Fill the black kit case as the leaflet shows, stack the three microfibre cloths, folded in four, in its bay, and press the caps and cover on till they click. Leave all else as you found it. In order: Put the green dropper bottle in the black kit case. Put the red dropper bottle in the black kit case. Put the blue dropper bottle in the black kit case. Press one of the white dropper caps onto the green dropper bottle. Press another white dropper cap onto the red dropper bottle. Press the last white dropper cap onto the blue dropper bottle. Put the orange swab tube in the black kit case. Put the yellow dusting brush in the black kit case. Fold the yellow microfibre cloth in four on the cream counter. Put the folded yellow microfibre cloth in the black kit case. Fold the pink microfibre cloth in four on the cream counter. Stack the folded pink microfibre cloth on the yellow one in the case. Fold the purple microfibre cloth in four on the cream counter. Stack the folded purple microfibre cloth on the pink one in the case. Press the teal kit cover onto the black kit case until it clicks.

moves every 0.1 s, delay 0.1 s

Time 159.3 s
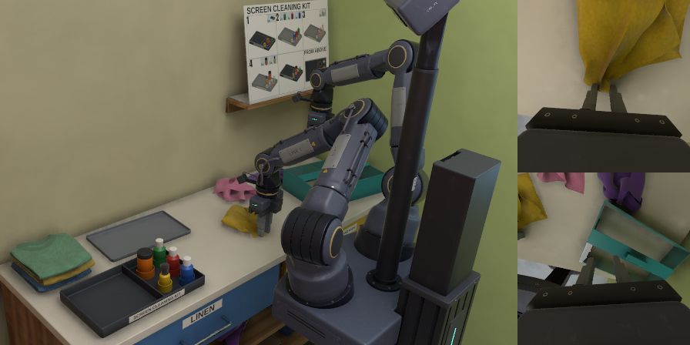C525 R560671675500600500541500591034e606580619 L518715609499600499559501581014e572611575

hold
hold
L500501499501500499494
hold
L500501499500500500500
hold
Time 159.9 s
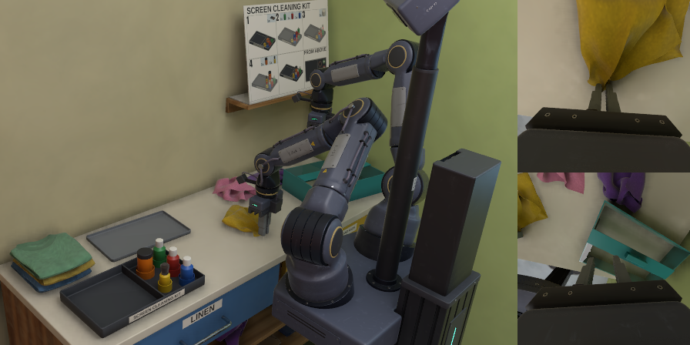C525 R560670675500600500541500591034e606580619 L518715609500600500559500581008e572611575

hold
hold
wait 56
L500495500
L500488501
L499482504500500500495
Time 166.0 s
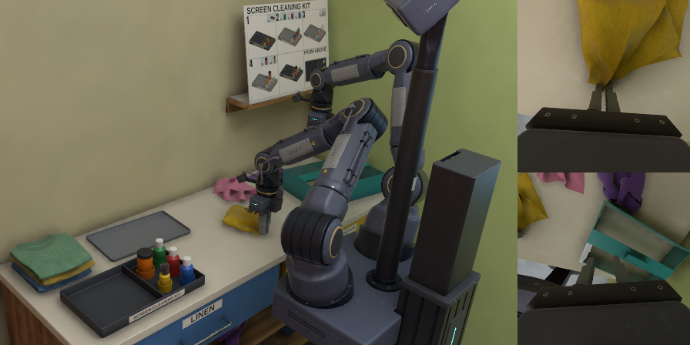C525 R560671675500600500541500591034e606580619 L518713610499600500559501581006e572610574

L499480505e502496496
L497482510500497500500e501500500
L495486514500493500500e498503504
L493489518500489500500e495507508
L495493513501491500500e497506507
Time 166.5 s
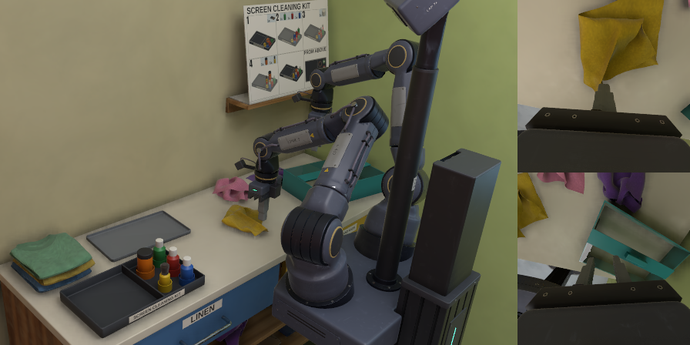C525 R560671675500600500541500591034e606580619 L516705616500600499552501586000e572610575

hold
hold
L500499498500501500538
L501499496500504500500
L502500492500508500500
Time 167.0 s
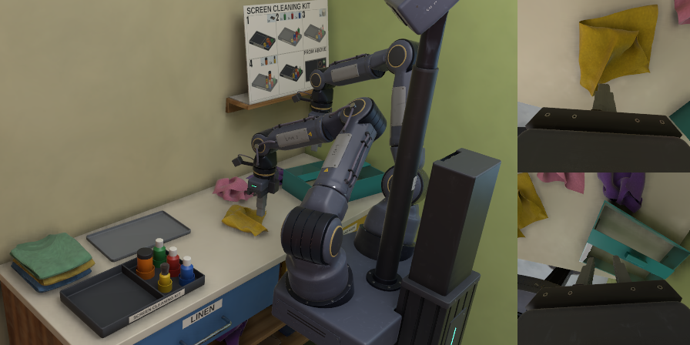C525 R560671675500600500541500591034e605580619 L516704617499600500551501586000e572610575

L503502487500512500500
L504502484501515499500
L504503485501514499500
L503504488500511500500
L502507492500507500500
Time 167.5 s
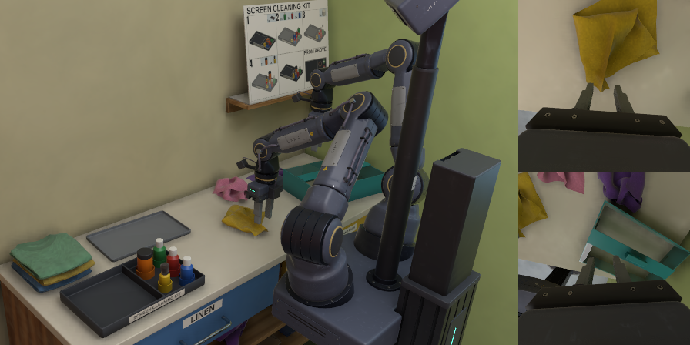C525 R560670675500600500541500591034e605580619 L517706611500600500568500573038e571606572

R500499499 L501511495500503500500e502506504
L501515497
L501516498
L500514498
L500510498
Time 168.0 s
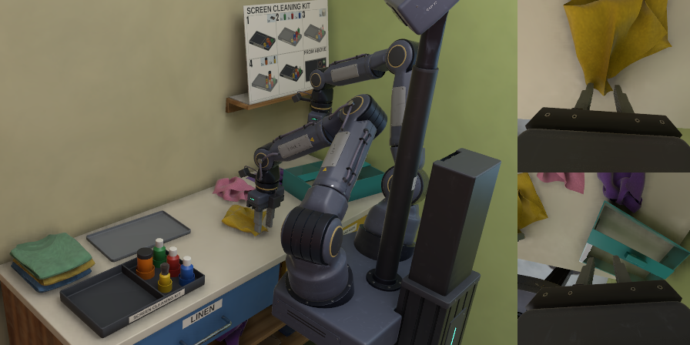C525 R560670675500600500541500591034e605580619 L518713610500600500570500571038e571609574

L500505499
hold
hold
L500499498500500500490
L500499498500500500490
L500499499500500500490
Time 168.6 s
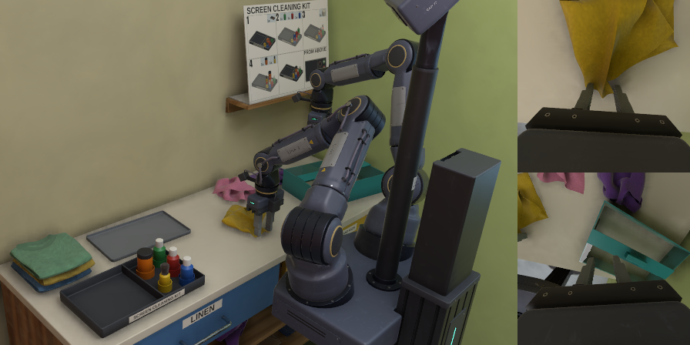C525 R560670675500600500541500591034e605580619 L518714610500600500570500571037e571609575

hold
L500500499500500500490
L500500498500500500490
L500500499500500500491
L500499499500500500491
L500499499500500500491
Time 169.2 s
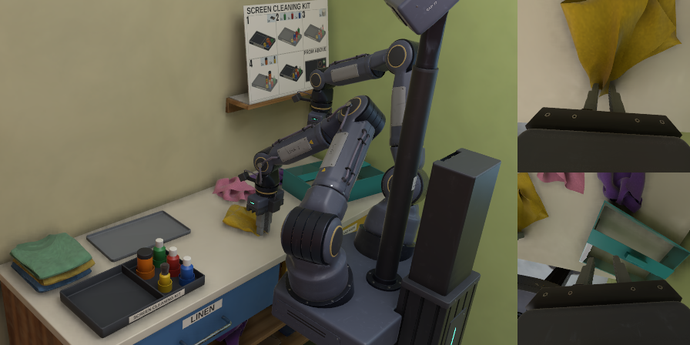C525 R560670675500600500541500591034e605580619 L518714610500600500570500571018e571610575

hold
hold
hold
L500500499501500500494
hold
hold
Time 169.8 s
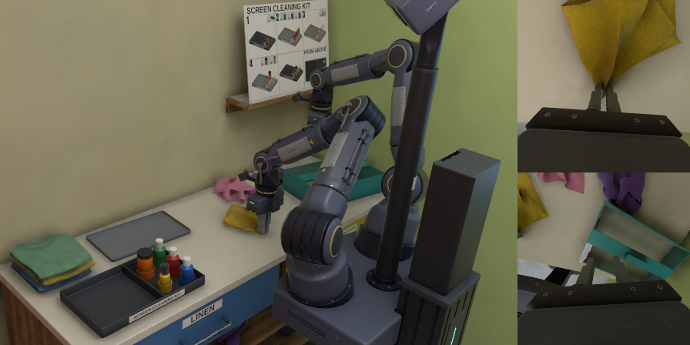C525 R560670675500600500541500591034e605580619 L518714610500600500570500571008e570609575

hold
hold
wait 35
L500495499500498500500
L500490501500497500500
L500486503500495500500
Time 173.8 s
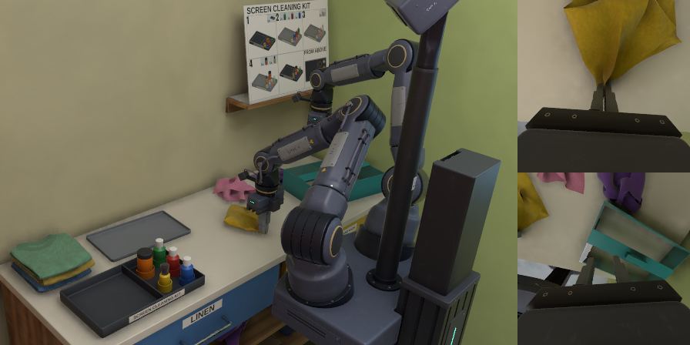C525 R560670675500600500541500591034e605580619 L518713610500600500569500573003e571609574

L499485505500493500500
L497488508500492500500
L495491513500490500500
L492493518500488500500e497511510
L491494523500487500500e496514513
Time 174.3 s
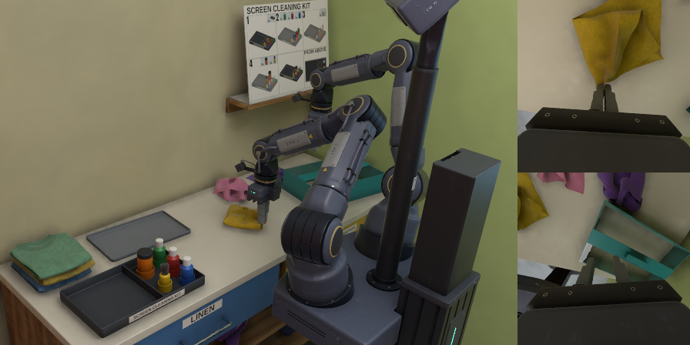C525 R560670675500600500541500591034e605580619 L516707616500600500556500583003e571610575

L492496523500487500500e494514513
L495498520501488500500e494511511
L498500517501490500500e496510509
L501502515500491500500e498511508
L503505513500492500500
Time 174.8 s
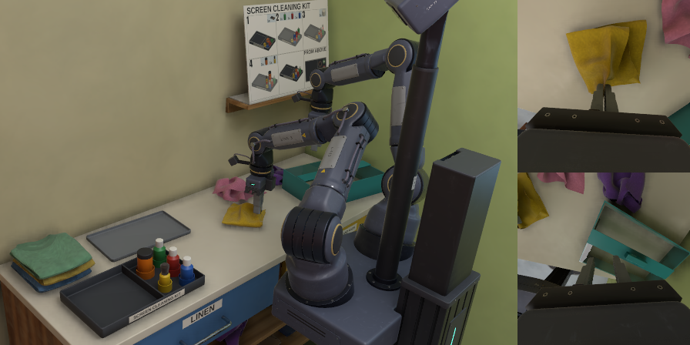C525 R560670675500600500541500591034e605580619 L514706627500600500538500593003e568616581

L504506512501492500500
L504507511501493500500
L503507509501494500500
L503506506500495500500
L502503504500497500500
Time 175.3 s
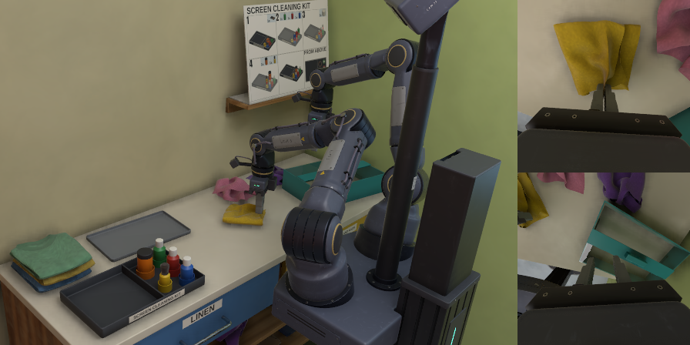C525 R560670675500600500541500591034e605580619 L515710633500600500526500597003e568621583

L501502502
hold
hold
hold
L501501500
L501503501
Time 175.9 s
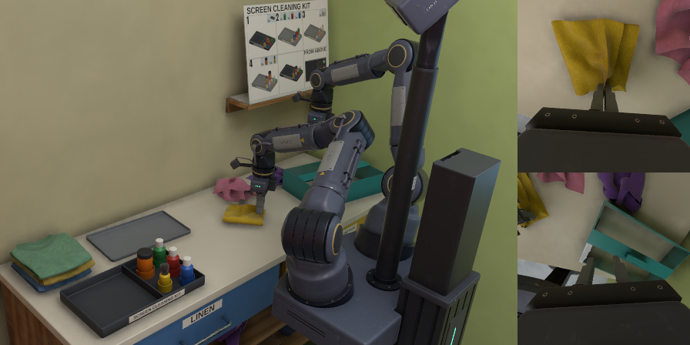C525 R560670675500600500541500591034e605580619 L516711634500600500525500597003e568622584

L501504502
L500503501500500500519
L500502501
L501501501500500500537
L501500502
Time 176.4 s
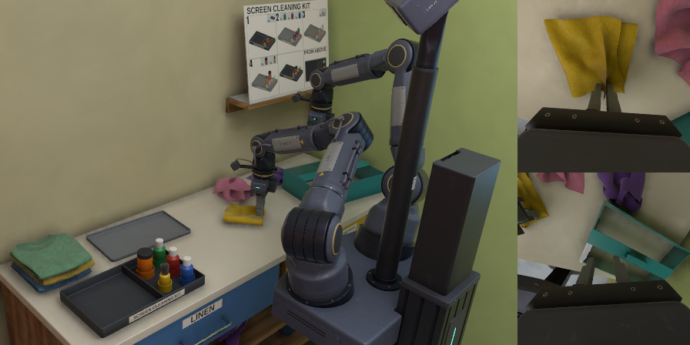C525 R560670675500600500541500591034e605580619 L516713635500600500525500597023e567623585

L501499503500500500521
L501499502
L501499501
L500498500
L500496500
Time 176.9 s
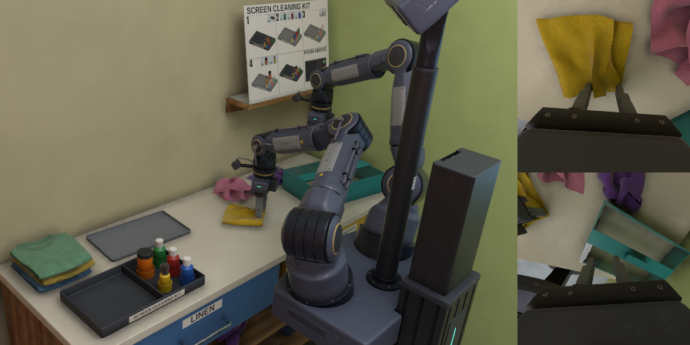C525 R560670675500600500541500591034e605580619 L516713637500600500525500597044e567624585

hold
hold
hold
hold
L500491498
L499482498e502494496
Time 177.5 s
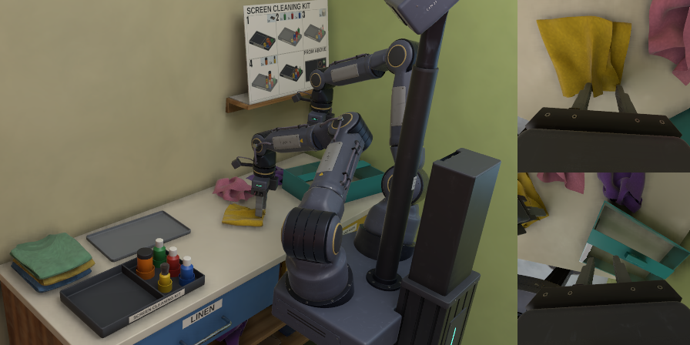C525 R560670675500600500541500591034e605580619 L516712637500600500525500597044e567623585

L497473497e501490494
L495467495e499486493
L492467493
L489471491
L490480492
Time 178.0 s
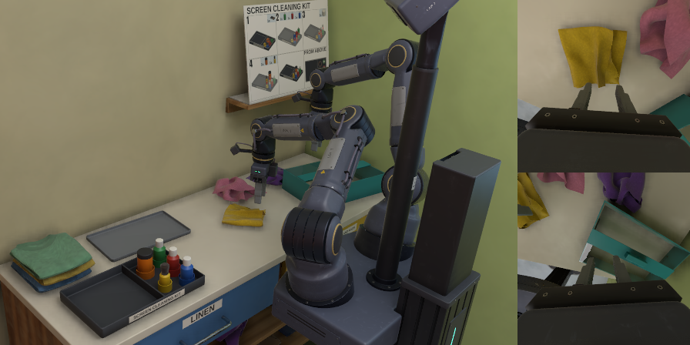C525 R560670675500600500541500591034e606580619 L514697635500600500525500597044e566616581

L493488493
L496494496
hold
hold
hold
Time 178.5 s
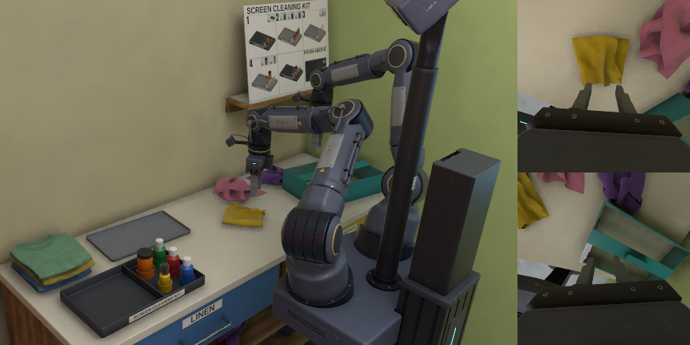C525 R560670675500600500541500591034e605580619 L511693633500600500525500597044e565614580

L498503495501500500494
L495508492502500500500
L490516485503500499500
L486523480504500499500e496500502
L484525477504500499500e494500503
L485524478504500499500e491499503
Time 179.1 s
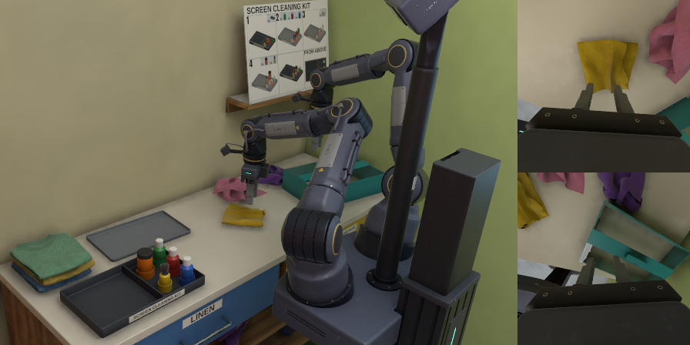C525 R560670675500600500541500591034e605580619 L507701627501600504525496597038e564613580

L488519483504500499500e490498502
L492513488e493500502
L497512494e496504504
L499515498e497508506
L500515499e497508506
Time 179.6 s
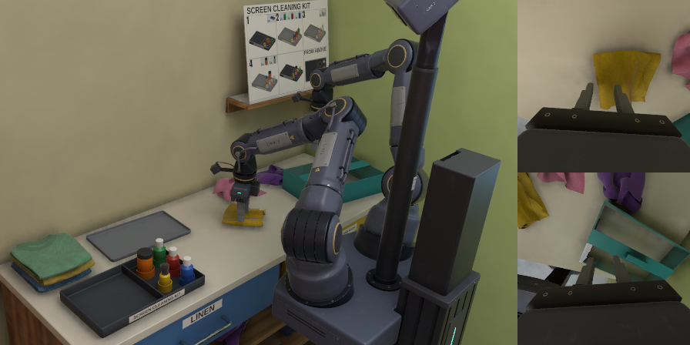C525 R560670675500600500541500591034e606580619 L502710621502600508525491596038e561614582

L500511499e498507505
L500507498
L500504498
L500501499
hold
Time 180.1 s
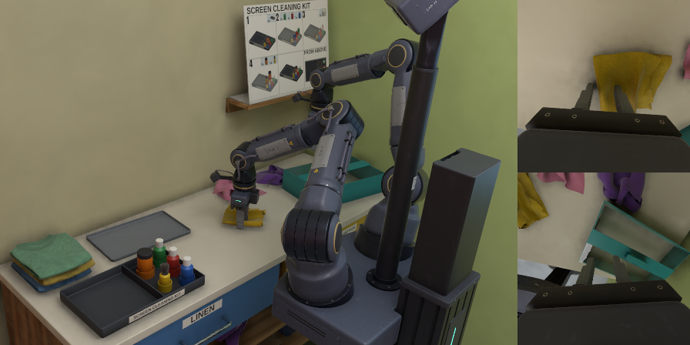C525 R560670675500600500541500591034e606580619 L502715620502600508525492596038e560616583

L500500499500500500494
hold
L500499499
hold
hold
hold
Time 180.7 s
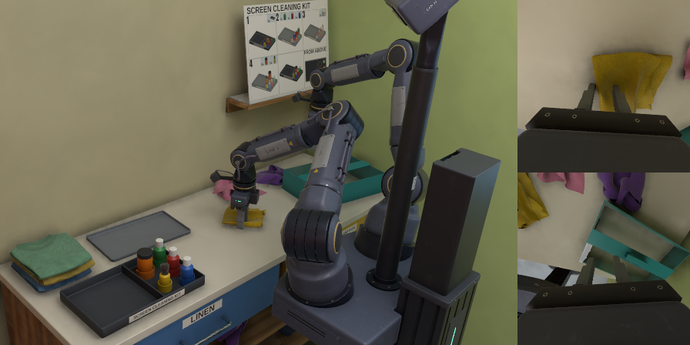C525 R560670675500600500541500591034e605580619 L502715621502600508525492596032e560616583

L500499499501500500494
L501499500
L501499501500500500493
L501499502
L501499503
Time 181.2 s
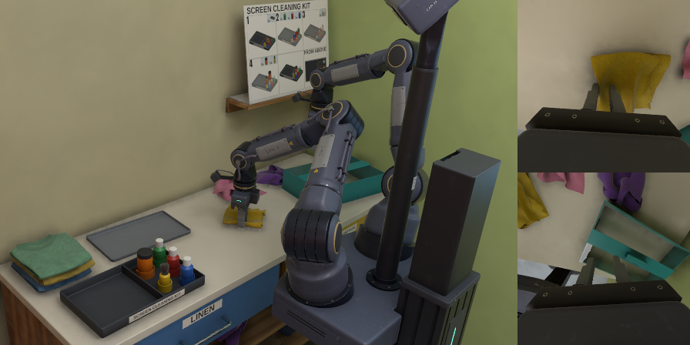C525 R560670675500600500541500591034e605580619 L503714621502600508525492596019e560616584

L501499503
L501499502
hold
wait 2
L500500499500500500493
hold
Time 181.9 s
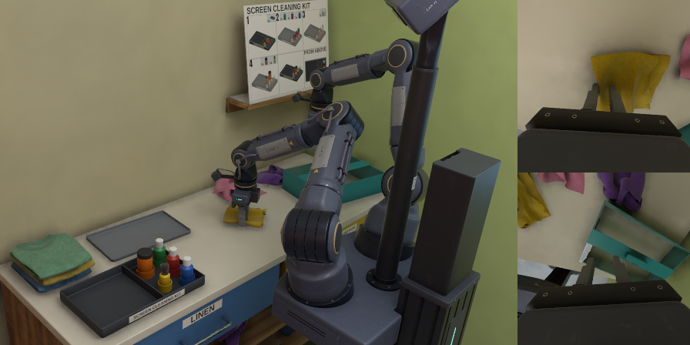C525 R560670675500600500541500591034e605580619 L503714623502600508525492596019e560616584

hold
hold
L500499500501500500493
L500499501501500500493
L501500502
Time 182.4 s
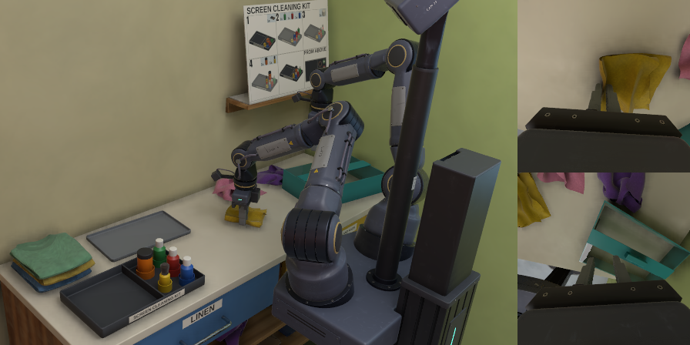C525 R560670675500600500541500591034e605580619 L503714623502600509525491596005e560616584

L501500503
L501499502
L501499501
hold
hold
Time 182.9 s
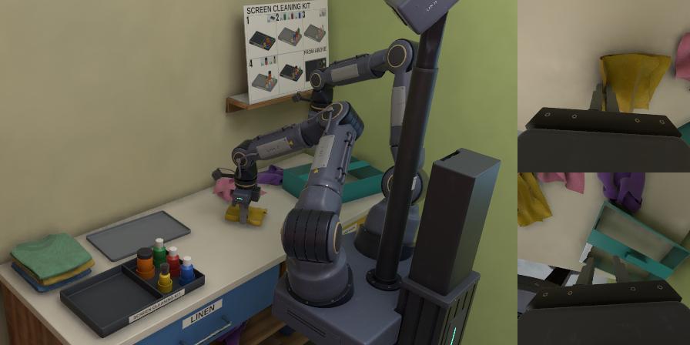C525 R560670675500600500541500591034e605580619 L503714624502600509525491596005e560617584

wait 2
L500497500
L500493500
L500487501
L501483501
L501478503e503495496
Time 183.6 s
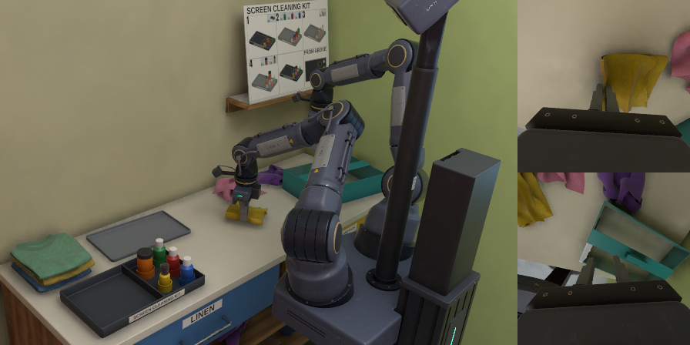C525 R560670675500600500541500591034e606580619 L503711625502600509525491596005e561614582

L501474504
L501470504
L502467503500499500500
L501465501499498500500
L500464499500496500500e502490492
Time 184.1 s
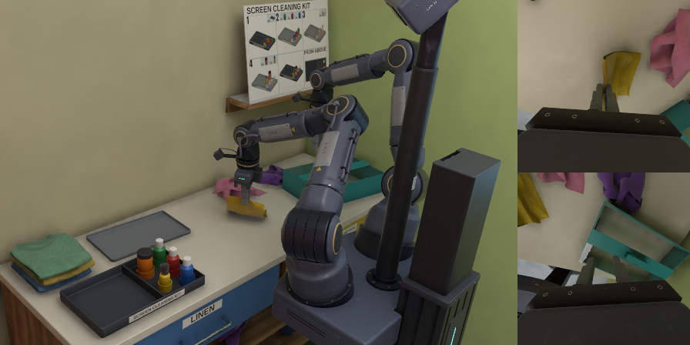C525 R560670675500600500541500591034e605580619 L504696627502600509525491597005e562609578

L499464496500494500500e503490491
L498464493500493500500e503489490
L495466487500492500500e501487488
L492468481500491500500e501487488
L489470478500490500500e500487488
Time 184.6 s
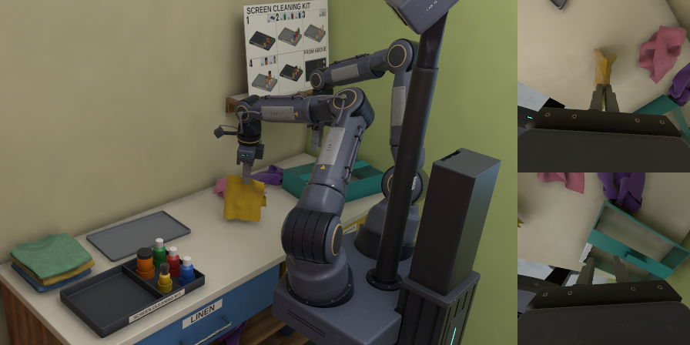C525 R560671675500600500541500591034e605580619 L503678624501600509513491599005e564602572

L486471476500489500500e498488489
L483474474500488500500e496489491
L481477472500488500500e495490491
L482482473500489500500e494491493
L483486475500490500500e494493495
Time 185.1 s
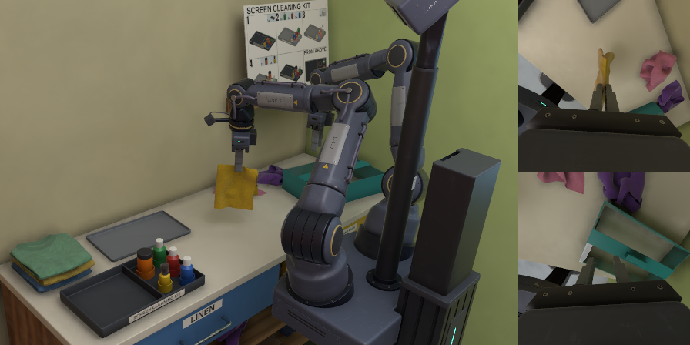C525 R560671675500600500541500591034e605580619 L495664611499600509492491599005e562596567

L486490479500492500500e495495497
L489494483499495500500
L495497490500497500500
L499499496500499500500
L500499499
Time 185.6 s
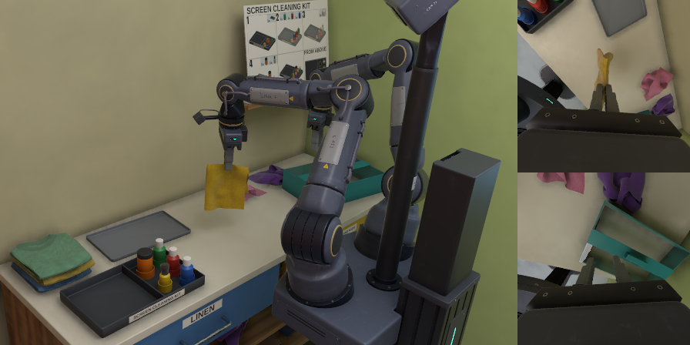C525 R560670675500600500541500591034e605580619 L490661603498600509482491598005e561594565

hold
hold
hold
hold
hold
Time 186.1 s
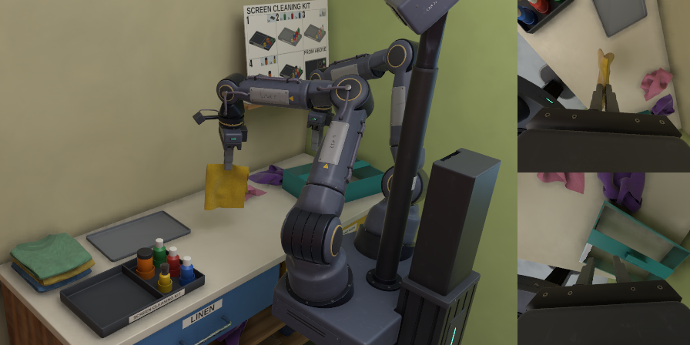C525 R560670675500600500541500591034e605580619 L489661603498600508482491598005e561595565

hold
hold
hold
hold
hold
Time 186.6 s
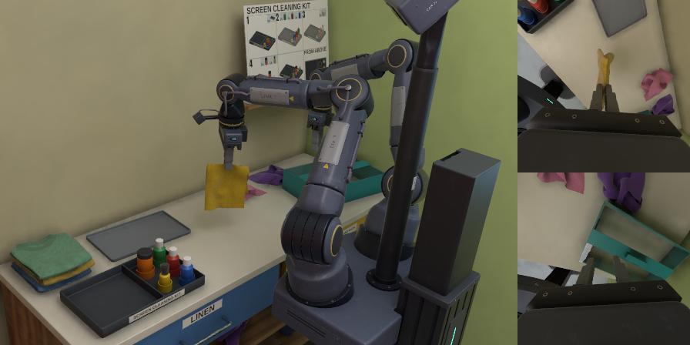C525 R560670675500600500541500591034e605580619 L489661603498600508482491598005e561595565

hold
hold
hold
hold
hold
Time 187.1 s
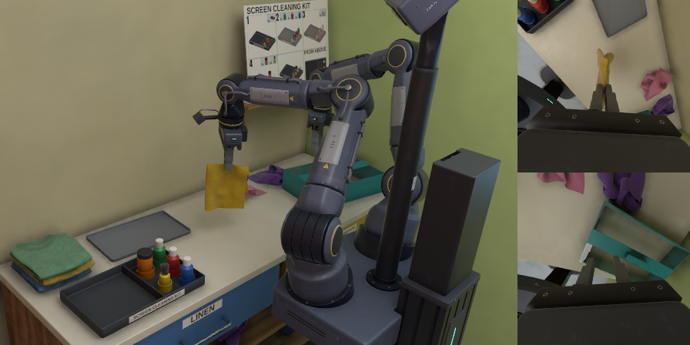C525 R560670675500600500541500591034e605580619 L489661603498600508482491598005e561595565

hold
hold
L497499495501499500500
L493498491502498500500
L486497484503496501500
L480496478504495501500
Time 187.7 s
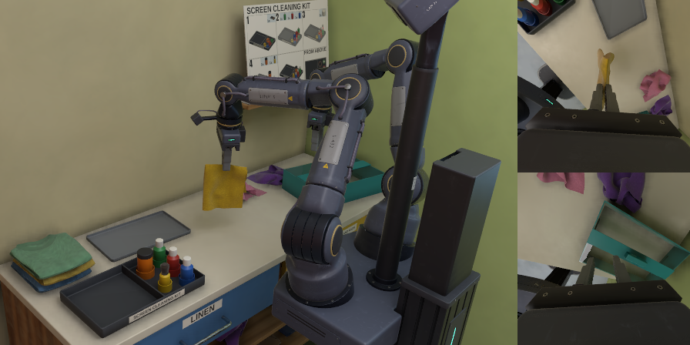C525 R560670675500600500541500591034e605580619 L486660600497599511479489597005e560593564

L475496473505493502500e489492494
L472496470505492502500e488492494
L471496469506492502500e485491493
L470496468506492502500e483490492
L470497467506492502500e481490492
